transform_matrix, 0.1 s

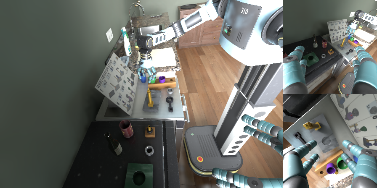R 514 -94 192, 9 8 -99, 76 -65 1, 57, tips 19 -37 131, 19 36 131, -19 37 131, -19 -37 131. L 323 466 400, 64 -68 -36, -69 -71 11, 112, tips 19 66 131, 19 -66 131, -19 -66 131, -19 66 131. Base. Camera 470 578 677, 11 -73 -67, -99 -1 -15
right matrix: 0.640 0.763 0.088 0.514 0.759 -0.646 0.082 -0.094 0.120 0.014 -0.993 0.192; gripper: 0.057; thumb: 0.019 -0.037 0.131; index: 0.019 0.036 0.131; middle: -0.019 0.037 0.131; ring: -0.019 -0.037 0.131
left matrix: 0.335 -0.694 0.637 0.323 -0.180 -0.711 -0.679 0.466 0.925 0.113 -0.363 0.400; gripper: 0.112; thumb: 0.019 0.066 0.131; index: 0.019 -0.066 0.131; middle: -0.019 -0.066 0.131; ring: -0.019 0.066 0.131
base: 0.000 0.000 0.000

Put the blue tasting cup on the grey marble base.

right matrix: 0.795 0.591 0.139 0.526 0.584 -0.807 0.090 -0.162 0.165 0.010 -0.986 0.184; gripper: 0.058; index: 0.019 0.037 0.131
left matrix: 0.335 -0.694 0.638 0.323 -0.182 -0.712 -0.678 0.466 0.925 0.111 -0.364 0.400
